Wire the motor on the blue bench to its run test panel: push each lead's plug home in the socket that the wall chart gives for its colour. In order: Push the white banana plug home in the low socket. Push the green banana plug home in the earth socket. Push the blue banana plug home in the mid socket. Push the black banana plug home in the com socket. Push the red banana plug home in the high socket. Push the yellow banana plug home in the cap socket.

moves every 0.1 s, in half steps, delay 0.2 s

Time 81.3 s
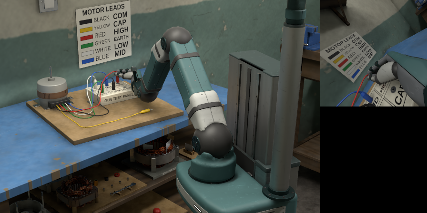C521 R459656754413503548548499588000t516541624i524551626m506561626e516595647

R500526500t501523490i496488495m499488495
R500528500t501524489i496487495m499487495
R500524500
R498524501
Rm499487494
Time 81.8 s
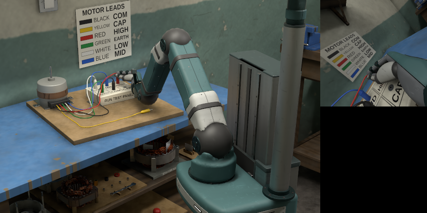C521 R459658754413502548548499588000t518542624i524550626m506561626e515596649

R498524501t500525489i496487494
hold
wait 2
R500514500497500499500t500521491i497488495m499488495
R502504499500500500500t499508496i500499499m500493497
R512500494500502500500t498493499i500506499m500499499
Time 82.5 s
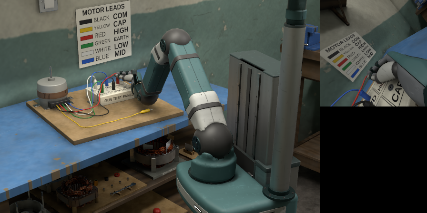C521 R459658754413502548548498588000t518543624i523552626m506562626e515597649

R525494483498502496500t498492500i501507499m500498499
R537482468496504484500t498488500i501510499m500500499
R542470454496502471500t499492501i501507500
R535468446493500452500t500496500i500503500
R527470443491494437500
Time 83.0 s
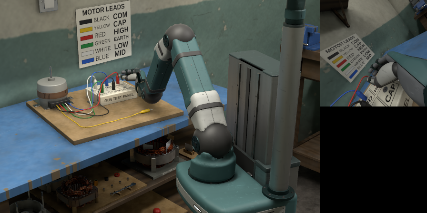C521 R465656749414509550550495587013t515533624i524561625m506561625e518592645

R523470439490488431500
R522472437489484429500
R522478437490480431500
R522484437489476434500
R519490436487472435500
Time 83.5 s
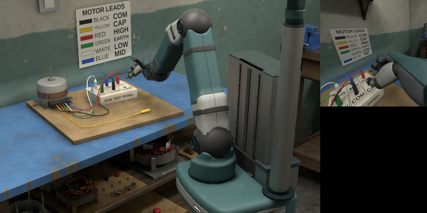C521 R473650733430558541534477591016t515531624i524562625m506562625e528576623

R521496435486468437500
R522504433487464439500
R523512430486460442500
R523514430484458443500
R522518433484456447500
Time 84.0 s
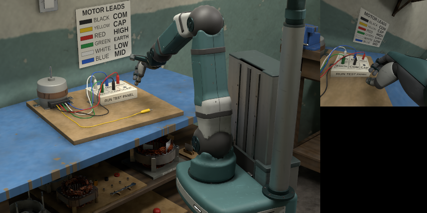C521 R481650715466592518493478597016t515531624i524562625m506562625e535570606

R518528444485462458500
R514540457488468468500
R508542476493482481500
R502534490
R499520498
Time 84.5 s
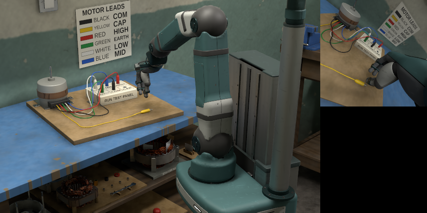C521 R488658700501600502456499590016t515531624i524562625m506562625e537569601

R498508501500500500500
hold
hold
hold
R500518500
R500534500
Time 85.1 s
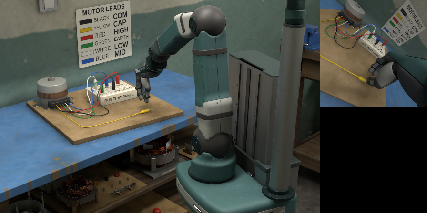C521 R488662699502600501455500589016t515531624i524562625m506562625e536570602

R498544501
R499544503
R500538500
R500528500
R500516500500500500500
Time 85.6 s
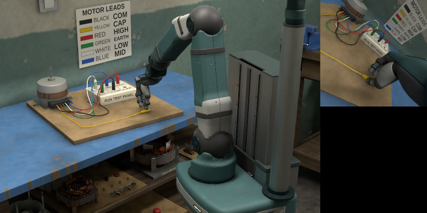C521 R488669699502600501455500589016t515531624i524562625m506562625e534571607

hold
Ri500501500
Rt500506499i500498500m500498499
Rt501514496i499494498m500494497
Rt502523492i498490497m499490496
Rt502521492i498489496m499490496
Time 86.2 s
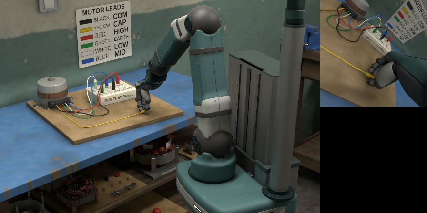C521 R488673699502600501455500589015t515531624i524562625m506562625e533571609

Ri498488496m499490496
Rm500490496
Rm500489496
hold
hold
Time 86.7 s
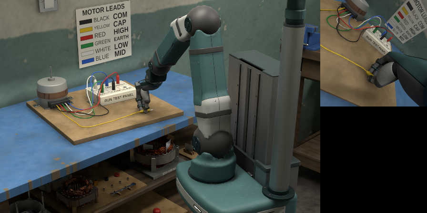C521 R487674699502600501455500589006t516538623i523560625m506559624e533571609

hold
R502488499499504503500
R504468498501508506500
R502442499505514513500
R501426502506520520500
R496424513508528529500
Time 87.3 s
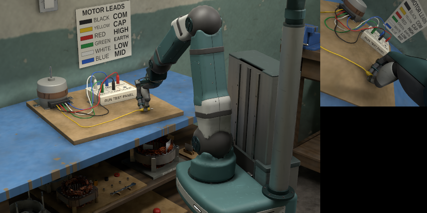C521 R488671699500600502458499591006t516538623i523559625m507558624e534571606

R490432530511536539500
R485456546514540549500
R480478557515540555500
R477492561512538559500
R477496561513536561500
